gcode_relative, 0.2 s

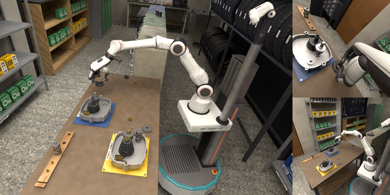R 802 -158 139, 4 1 -100, 96 29 4, 10, tips 25 43 155, 26 85 158, 9 64 90, -14 61 80, -31 59 73. Base. Camera 703 1017 839, -18 -80 -57, -98 15 10

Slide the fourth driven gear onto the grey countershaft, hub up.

G91 G1 X6.8 Y38.9 Z22.0 A0.0 B0.0 C0.0 S0.0
